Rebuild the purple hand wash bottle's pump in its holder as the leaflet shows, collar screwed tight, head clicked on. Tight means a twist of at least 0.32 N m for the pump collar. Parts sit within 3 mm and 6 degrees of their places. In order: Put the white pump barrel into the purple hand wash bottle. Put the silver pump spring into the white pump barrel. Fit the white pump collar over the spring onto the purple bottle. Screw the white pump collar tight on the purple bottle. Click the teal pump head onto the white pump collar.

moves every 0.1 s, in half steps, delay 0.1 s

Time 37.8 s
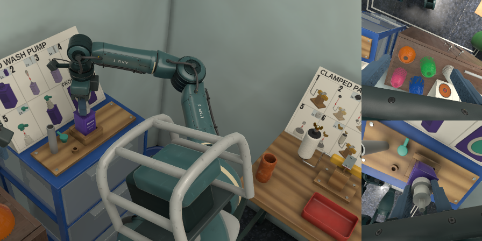C544 R449712474500600501504499600034e522670475 L421661368500600501453501412110e450631304

R497502500498606501500
R497502500497606502500
R498502501497606502500
R498502501497608502500
R497504500498606501500e505486493
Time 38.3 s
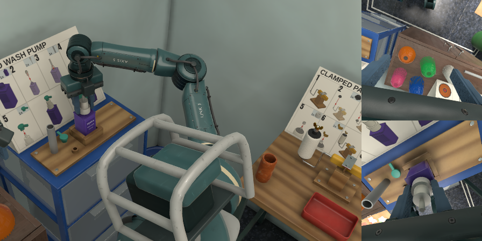C544 R449712474501600500584499555034e522668474 L421661368500600501453501412110e450631303

R497504500500606503500
R497504500500602503500
R497504500498590504500
R498504501498576504500
R497504500500558503500
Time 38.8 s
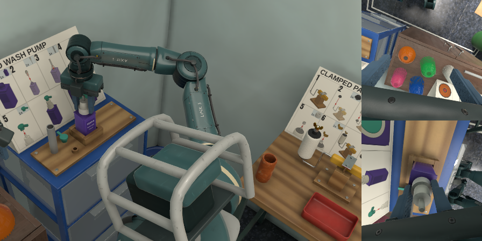C544 R449712474501600500596499472034e523664473 L421661368500600501453501412110e450631303

R497504500500546503500
R497504500500528503500
R497502500500514503500
hold
hold
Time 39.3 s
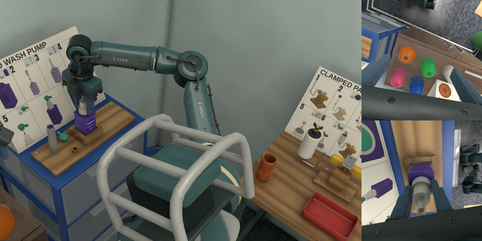C544 R449712474501600500586499448034e523664472 L421661368500600501453501412110e450631303

R498502501501504502511
hold
hold
hold
hold
R500492500500496500500
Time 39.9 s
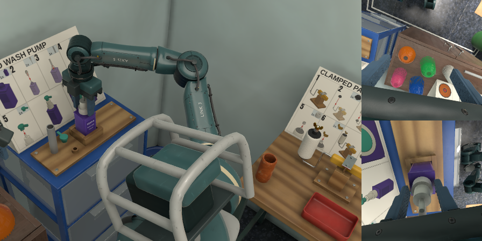C544 R449713474500600500585500447045e523664472 L421661368500600501453501412110e450631303

R500480500500488500500
R500462500500470500500e497486490
R500448500500452500500e493482488
R500440500500430500500
R499442498502414499500
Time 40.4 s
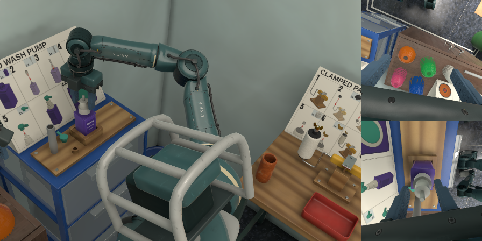C544 R449706474500600500593500464045e523662471 L421661368500600501453501412110e450631304

R500458500502408499500
R500472500502404499500
R499486498500404500500
R495496497501404502500e493504501
R489500496501404502500
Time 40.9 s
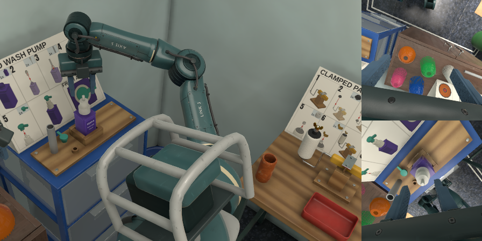C544 R448696474500600500590500543045e520661470 L421661368500600501453501412110e450631304

R488500494503404500496
R484500492502404499500
R481502492502404499495
R477500490500404500500
R474500490500406500497e478502492
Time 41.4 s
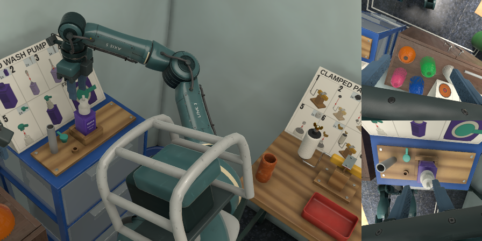C544 R445696472500600500526500597039e516663470 L421661368500600501453501412110e450631304

R473500488500404500500
R473500488501404502497
R473502488501406502500
R475502487501404502500
R477500487497404502500
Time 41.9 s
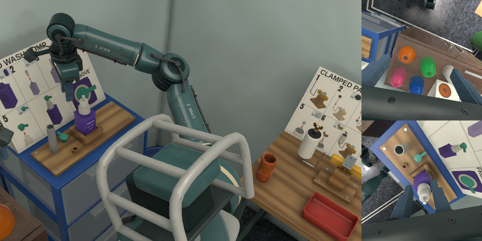C544 R438696470500600500444500583033e509665468 L421661368500600501453501412110e450631304

R479500489492404506500
R481504489485404507500
R486512488481406505500
R491524489478406502500e475512491
R495536491479404499500e475510487
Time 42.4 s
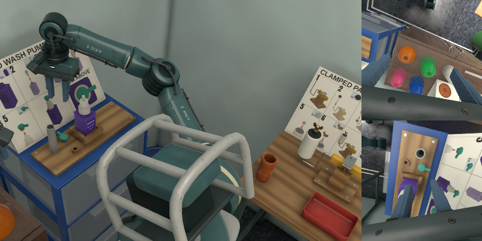C544 R433697466499599489401501512033e503669467 L421661368500600501453501412110e450631304

R501550494478404494500e466514483
R505562496480406490500e458518479
R506570498481420489500e460522481
R507572499486434488500e464524483
R504572502490454490500
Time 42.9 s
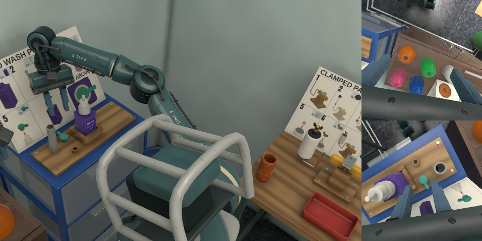C544 R433710465520595476423500436033e494673462 L421661368500600501453501412110e450631304

R503564500494474492500
R501558502
R500544500499498498500
R500530500
R500518500
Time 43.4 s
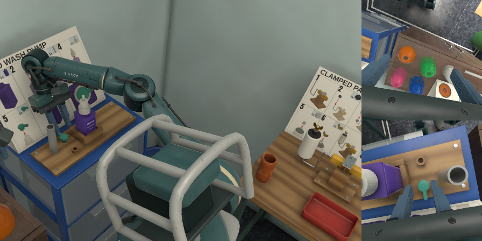C544 R434726465531592476439500420033e490680462 L421661368500600501453501412110e450631304

hold
R500502500
hold
hold
R498512501
R498524501
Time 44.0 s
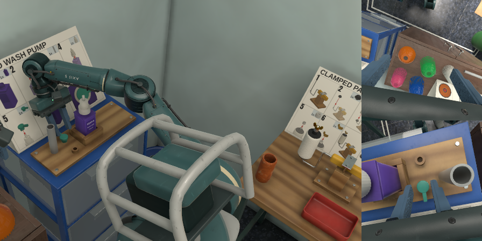C544 R434728465531592476439500420033e490681463 L421661368500600501453501412110e450631304

R498530501
R498528501
R500526500
R500522500
R500514500
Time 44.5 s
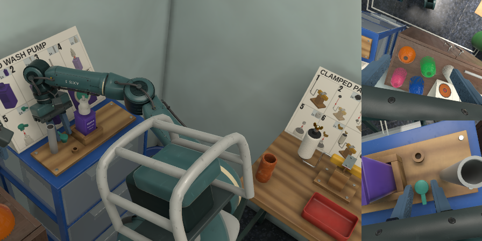C544 R434735465531592476439500420033e490684463 L421661368500600501453501412110e450631304

hold
hold
R500500500500500500481
hold
hold
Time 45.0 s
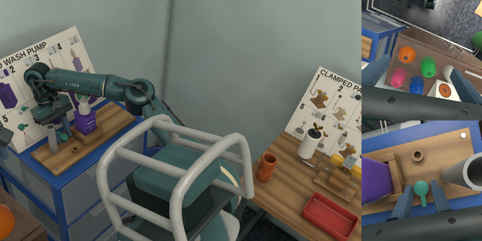C544 R434737465531592476439500420031e490685464 L421661368500600501453501412110e450631304

hold
hold
hold
R500490500
R500478500
R500456500
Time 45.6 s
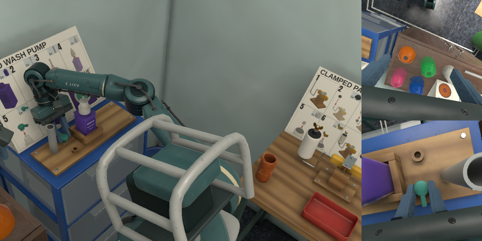C544 R434736465532592476439500420024e490685464 L421661368500600501453501412110e450631304

R500436500
R500420500500504500500e498460481
R500410497500514500500e499446476
R499404496500540500500e504440476
R496406495500564500500e512444483
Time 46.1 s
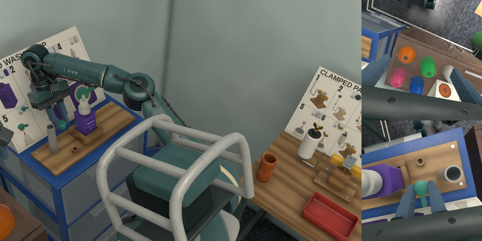C544 R434719465530592475436500423023e489676460 L421661368500600501453501412110e450631304

R499406498500580500500e528450496
R504412502497586500500e544456511
R516424510497590500500
R529442518500592500500
R543464525500592500500
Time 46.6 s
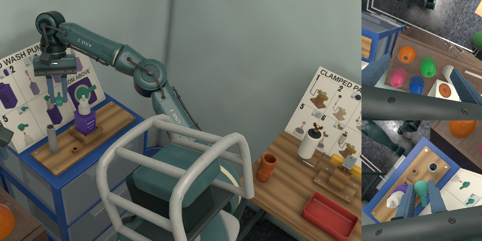C544 R434696465507592462402500482023e499663461 L421661368500600501453501412110e450631304

R549484530498590501500
R549500533497582500500
R543506530497568500500
R532508521499542498500
R520506512500520500500
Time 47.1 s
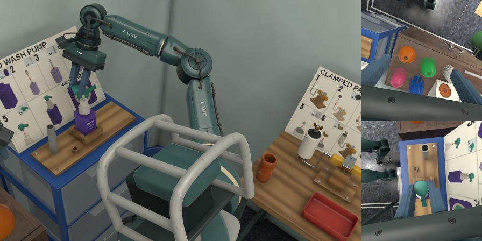C544 R446692472479592467415500553023e527660471 L421661368500600501453501412110e450631304

R509504505
hold
hold
hold
R500510500
R502522499
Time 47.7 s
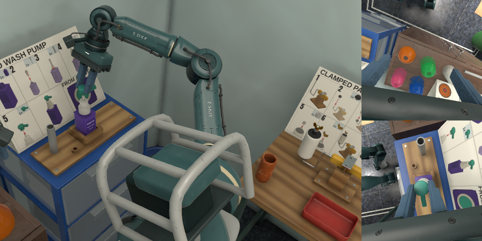C544 R448693474476592469420500561023e532661472 L421661368500600501453501412110e450631304

R503526500
R500524500
R497524500
R497530500e500520510
R497538500500502497500e500526513
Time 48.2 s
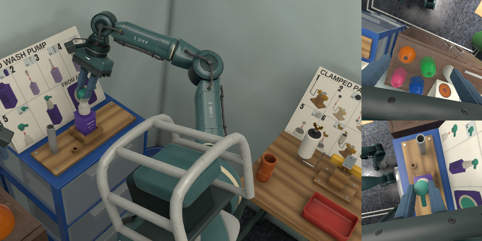C544 R449697474475592469420499561023e533663473 L421661368500600501453501412110e450631304

R497544500e500524513
R497544500
hold
R498524501
R500512503
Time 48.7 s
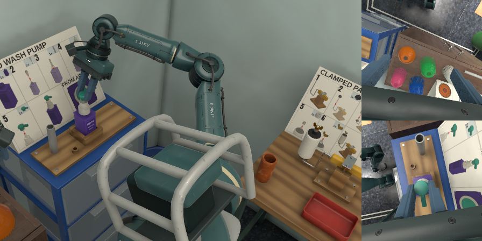C544 R449699474473591469421498561024e534666475 L421661368500600501453501412110e450631303

R501502502
R501492502
R501490502
hold
hold
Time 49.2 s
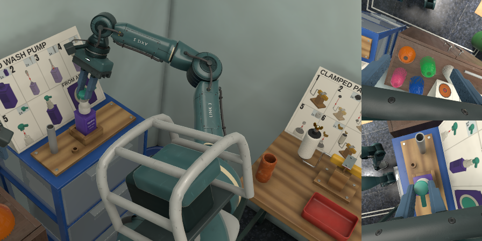C544 R449698474476592469421500561023e533665475 L421661368500600501453501412110e450631303

hold
R500504500
R500508500500500500521
R500508500
hold
hold
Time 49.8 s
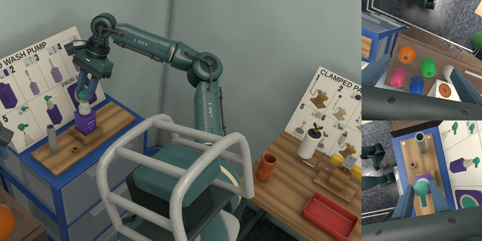C544 R449699474476592469421500561034e533666475 L421661368500600501453501412110e450631303

hold
hold
R500498500
R500482500
R502462499
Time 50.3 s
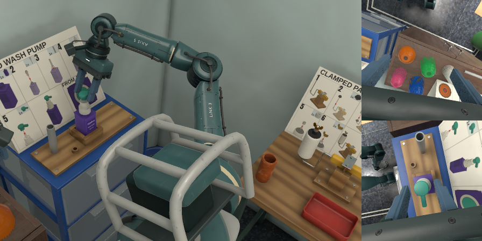C544 R449699474476592469421500561044e533666475 L421661368500600501453501412110e450631303

R508438494
R517424486
R536426472e520472484
R555438460e543478490
R565452454
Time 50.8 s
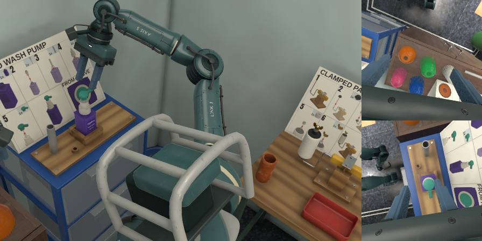C544 R452684471476592469421500561044e534660472 L421661368500600501453501412110e450631304

R563462453
R550474463
R535482473
R517492486
hold
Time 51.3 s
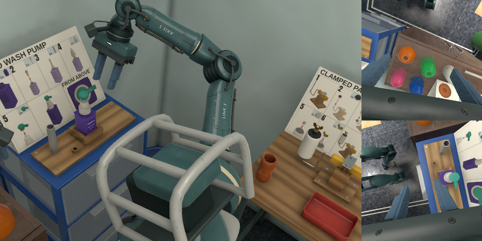C544 R466674461475592469421500561044e545660472 L421661368500600501453501412110e450631304

hold
hold
hold
hold
hold
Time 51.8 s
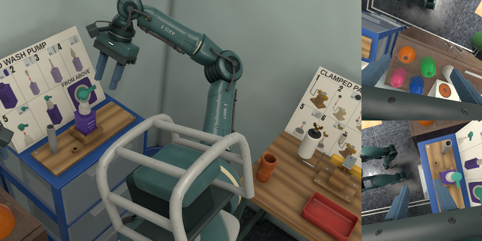C544 R467674460476592469421500561044e545660472 L421661368500600501453501412110e450631303

hold
hold
hold
hold
hold
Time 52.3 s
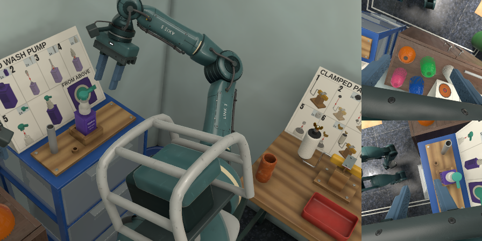C544 R467674460476592469421500561044e545660472 L421661368500600501453501412110e450631303

done
